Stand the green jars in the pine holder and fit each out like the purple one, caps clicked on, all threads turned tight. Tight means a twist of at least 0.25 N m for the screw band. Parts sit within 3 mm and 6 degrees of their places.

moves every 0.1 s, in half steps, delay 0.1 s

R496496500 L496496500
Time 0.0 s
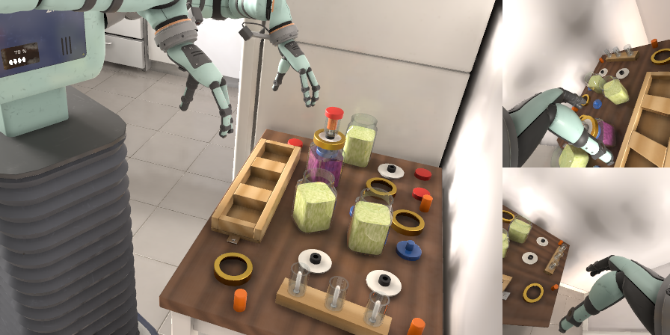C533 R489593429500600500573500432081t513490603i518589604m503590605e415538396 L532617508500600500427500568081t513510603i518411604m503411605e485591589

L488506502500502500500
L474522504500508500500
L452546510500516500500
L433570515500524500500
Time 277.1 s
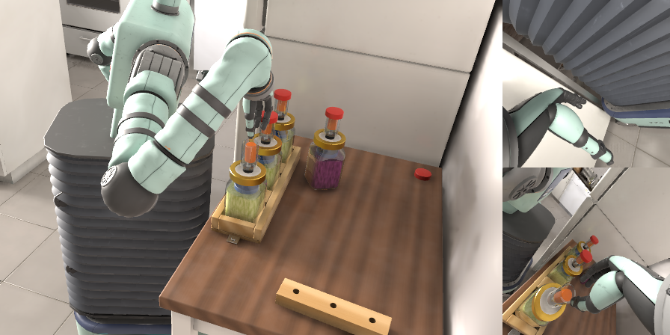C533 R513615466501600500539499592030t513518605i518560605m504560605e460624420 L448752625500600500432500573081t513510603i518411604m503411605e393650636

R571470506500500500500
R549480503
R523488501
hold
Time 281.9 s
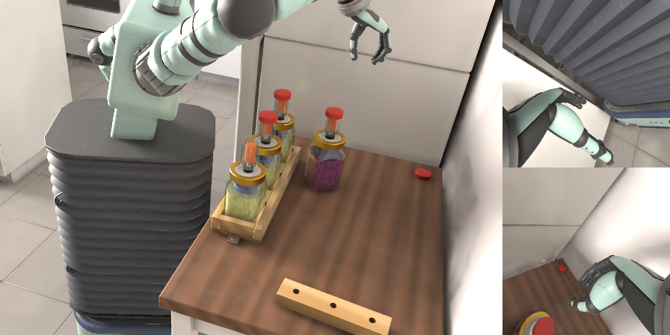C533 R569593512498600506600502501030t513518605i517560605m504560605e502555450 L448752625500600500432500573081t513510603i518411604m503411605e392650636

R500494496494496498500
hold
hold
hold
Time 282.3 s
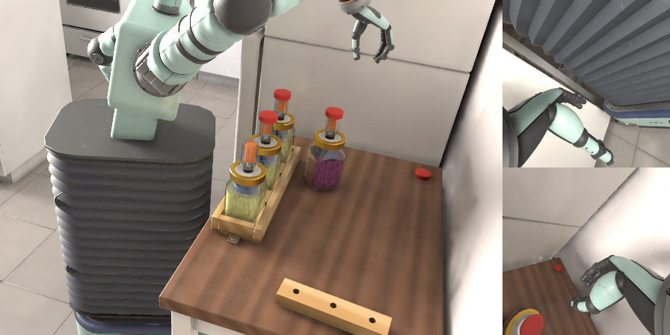C533 R570592511500600500600500505030t513518605i517560605m504560605e500554450 L448752625500600500432500573081t513510603i518411604m503411605e392650636

hold
R496498498
hold
R496498498
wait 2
R512514503t500497500i500503500m500503500
R530538506500502500500t500492500i500509500m500509500
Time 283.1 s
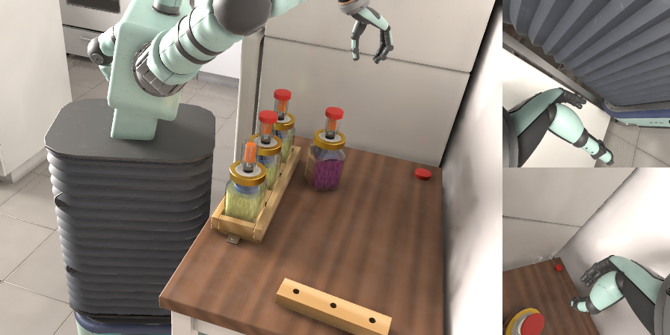C533 R570593511500600500600500505030t513518604i517560605m504560605e500554450 L448752625500600500432500573081t513510603i518411604m503411605e392650636

R549564512500504500500t500486500i500514500m500514500
R565584516500504500500t500485500i500515500m500515500
R573594517500504500500m500511500
R576598516501504498500
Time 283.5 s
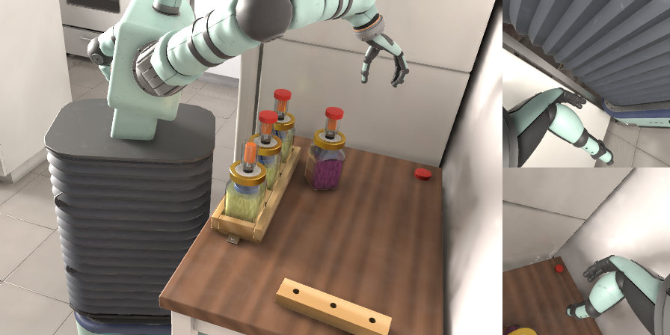C533 R580606513499600500600501503054t513506605i517573606m504573605e509557455 L448752625500600500432500573081t513510603i518411604m503411605e392650636

R576598516501504498500
R576598516501504498500
R577600519501504498500
R577600519499504497500
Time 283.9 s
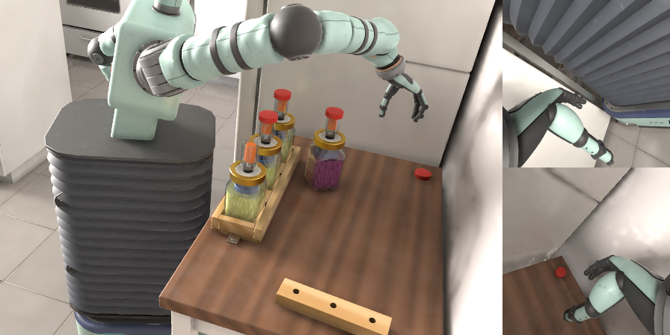C533 R600632517499600500600501499065t513500605i517578606m504579605e524568464 L448752625500600500432500573081t513510603i518411604m503411605e392650636

R577600517499504497500
R576598516502504496500
R569590516502504496500
R559576514
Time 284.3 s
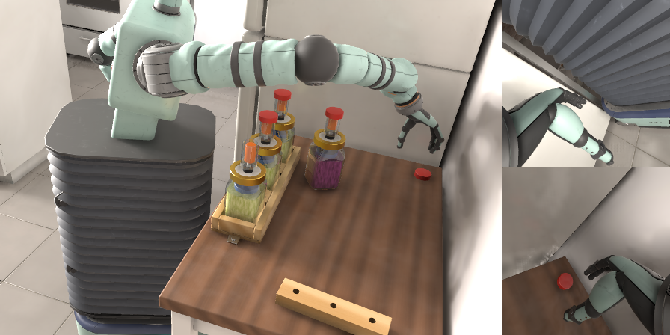C533 R617654521499600500600501496066t513500605i517578606m504579605e536585477 L448752625500600500432500573081t513510603i518411604m503411605e392650636

R544556510
R528536505501502498500
R514516504
hold
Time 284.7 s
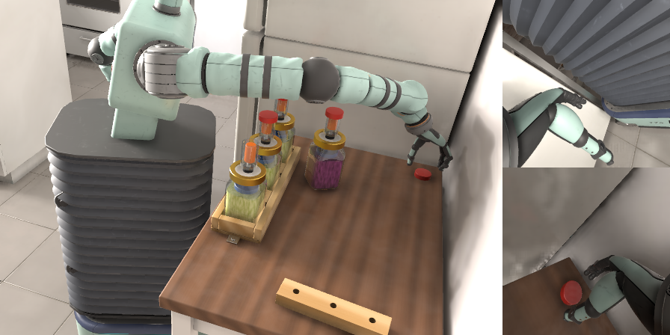C533 R626666523498600500600502495066t513500605i517578606m504579605e540599488 L448752625500600500432500573081t513510603i518411604m503411605e392650636

hold
hold
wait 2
R499496497
hold
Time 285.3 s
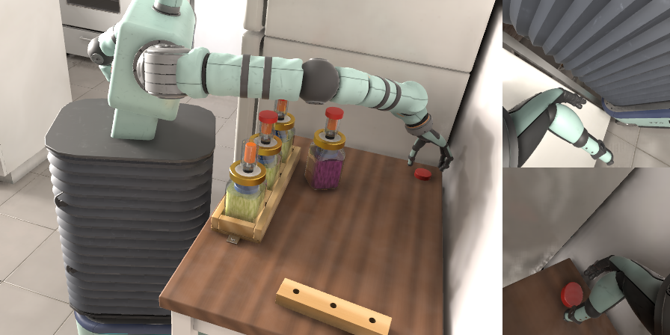C533 R626666524499600500600501495066t513500605i517578606m504579605e541600490 L448752625500600500432500573081t513510603i518411604m503411605e392650636

hold
R498496499
hold
R496494498
R492478499
R486454498
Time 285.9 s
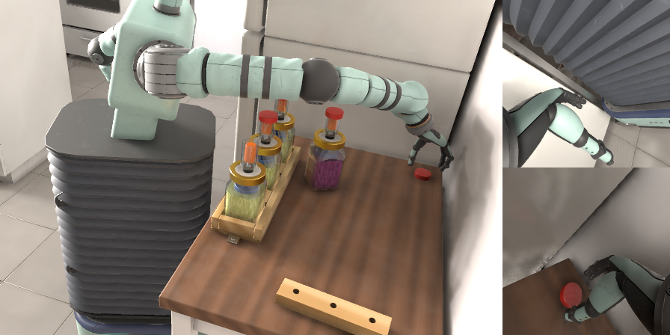C533 R626665523499600500600501495066t513500605i517578606m504579605e541600489 L448752625500600500432500573081t513510603i518411604m503411605e392650636

R475424498
R467400497
R463386495
R460382496500500500500
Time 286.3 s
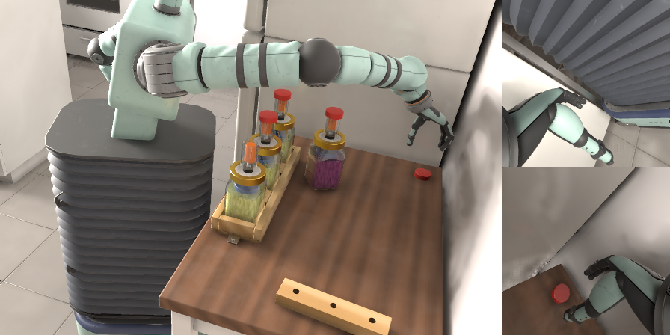C533 R621648523500600500600500495066t513500605i517578606m504579605e538588484 L448752625500600500432500573081t513510603i518411604m503411605e392650636

R462380497
R464382498
R466394499
R470410498
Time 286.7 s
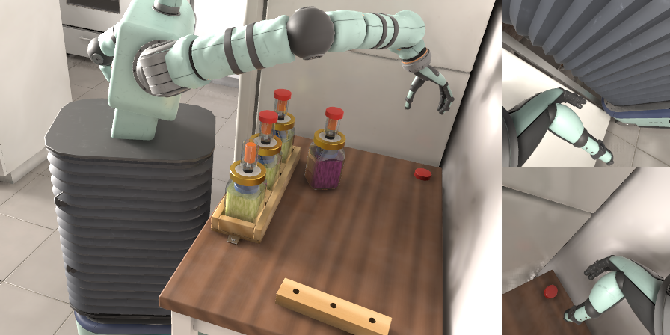C533 R613623523500600500600500495066t513500605i517578606m504579605e532572478 L448752625500600500432500573081t513510603i518411604m503411605e392650636

R477432499
R486454498
R493476497
hold
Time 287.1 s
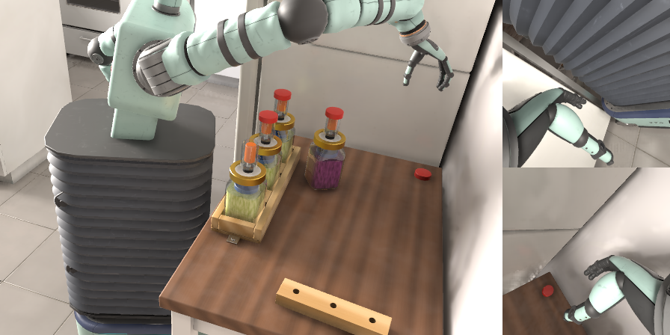C533 R609610523500600500600500495066t513500605i517578606m504579605e527565476 L448752625500600500432500573081t513510603i518411604m503411605e392650636

hold
hold
Re500494506
R497496501503504499500
R497496501507510499500
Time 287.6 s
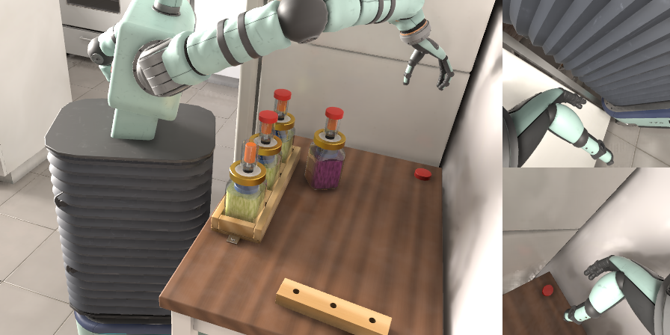C533 R609610522500600500600500495066t513500605i517578606m504579605e527564477 L448752625500600500432500573081t513510603i518411604m503411605e392650636

R499498502513514501500
R499496502517520501500
R498496504523526501500e498498499
R500494506528532501500
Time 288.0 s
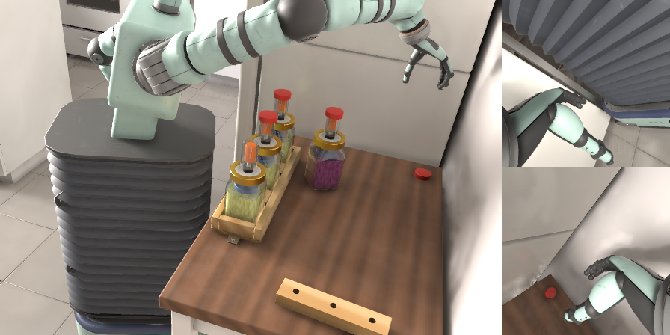C533 R609610523500600509599501484066t513500605i517578606m504579605e527564476 L448752625500600500432500573081t513510603i518411604m503411605e392650636

R500492506532538500500
R500492504536544502500e496496498
R503492503540550502500e496492500
R503490503544556503500e496494498
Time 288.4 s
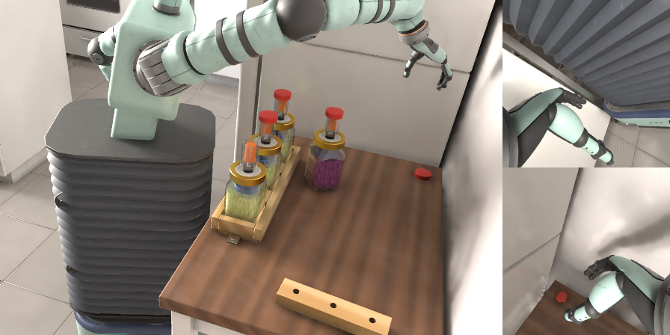C533 R610609526505595532590510458066t513500605i517578606m504579605e526563476 L448752625500600500432500573081t513510603i518411604m503411605e392650636

R504490502548560505500e497498497
R505490498552564504500e499498497
R507488494556570506500e495496496
R506488492557574509500e495496496
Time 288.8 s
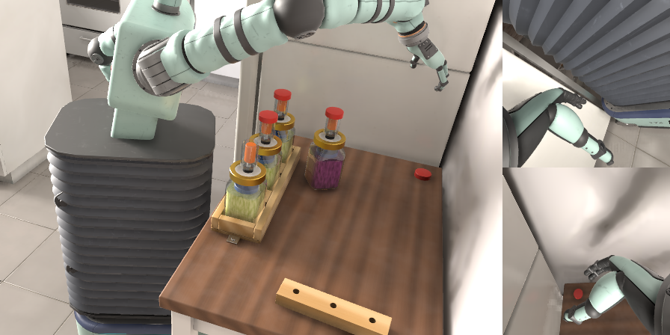C533 R611607527520581555567530432066t513500605i517578606m504579605e525562475 L448752625500600500432500573081t513510603i518411604m503411605e392650636

R505488489559578509500e497496497
R504490484561582510500e493494495
R503494482564584513500e495496496
R500496478566586514500e497496497
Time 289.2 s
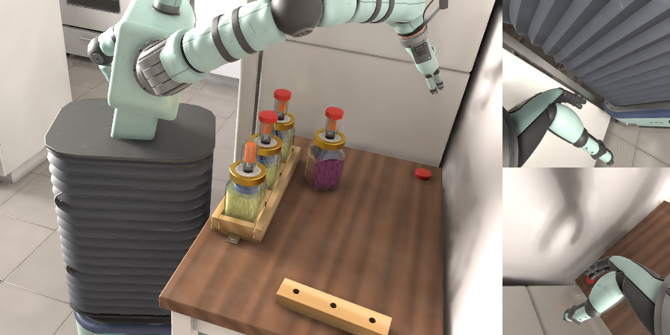C533 R614604525557551564515570430066t513500605i517578606m504579605e524560474 L448752625500600500432500573081t513510603i518411604m503411605e392650636

R497498475565588516500e498498495
R493500475564590518500e496498494
R488504476565590521500e495496496
R486506477565590521500e496494498
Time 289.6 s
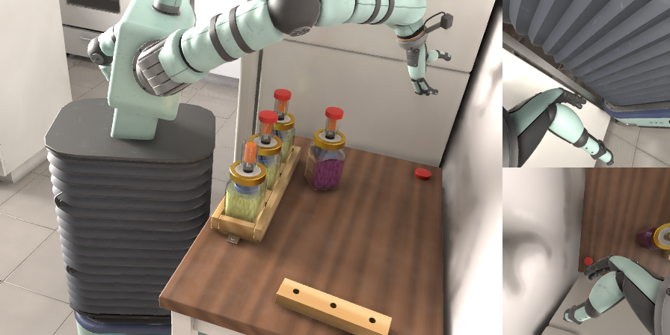C533 R615604519587534535471594479066t513500605i517578606m504579605e522559472 L448752625500600500432500573081t513510603i518411604m503411605e392650636

R482508480564590522500
R479510483562590524500
R478510486561588525500
R476510490559586525500
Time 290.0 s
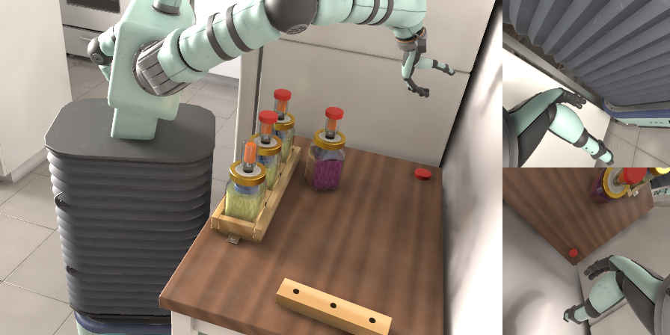C533 R612606513589544490466581548066t513500605i517578606m504579605e521558471 L448752625500600500432500573081t513510603i518411604m503411605e392650636

R476510496559582525500e494494498
R477508499556580526500
R478504502552576526500
R478502506550572525500
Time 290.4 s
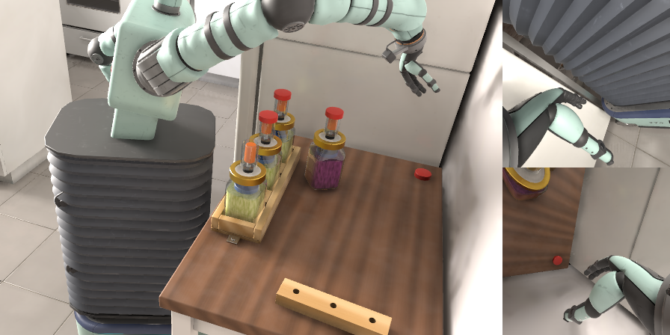C533 R606610511563570465499545589066t513500605i517578606m504579605e519557470 L448752625500600500432500573081t513510603i518411604m503411605e392650636

R480502507548568524500
R484500508545562523500
R485498509541556521500
R488496508535552519500
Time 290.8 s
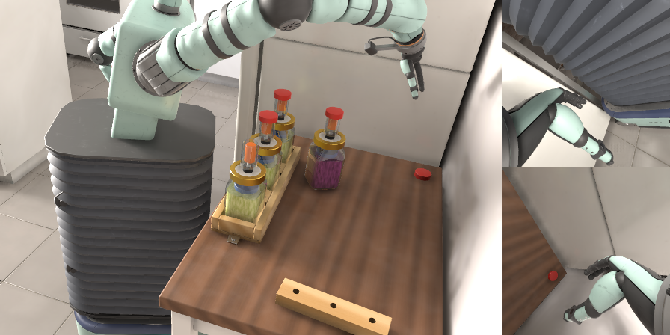C533 R602611513533589469538518591066t513500605i517578606m504579605e518556469 L448752625500600500432500573081t513510603i518411604m503411605e392650636

R490496509532546518500
R492496510528540516500
R493494506524534514500
R494494504520526510500e501506492
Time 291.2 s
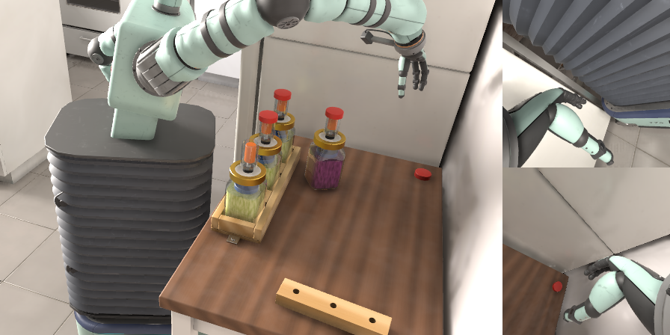C533 R599612516509599488571503571066t513500605i517578606m504579605e517555468 L448752625500600500432500573081t513510603i518411604m503411605e392650636

R497496503516520509500
R497496501510514506500
R497496501506508502500
hold
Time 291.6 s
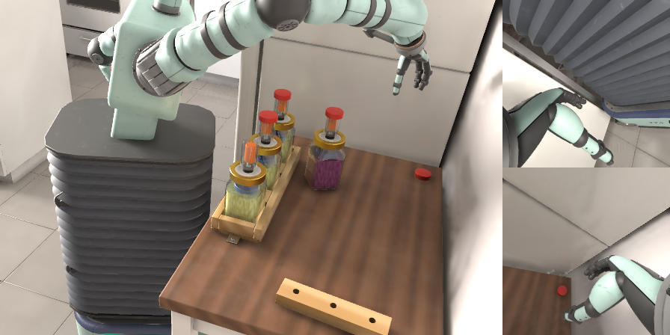C533 R598611517500600499581500558066t513500605i517578606m504579605e517556467 L448752625500600500432500573081t513510603i518411604m503411605e392650636

hold
R498500499
R508516501
R520538504500502500500
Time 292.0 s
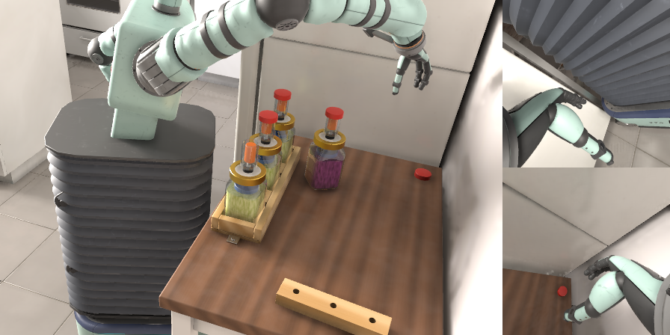C533 R598611517500600500582500557066t513500605i517578606m504579605e517556467 L448752625500600500432500573081t513510603i518411604m503411605e392650636

R534568508500506500500
R546592510498508499500
R551604513500508500500
R553606513501508498500
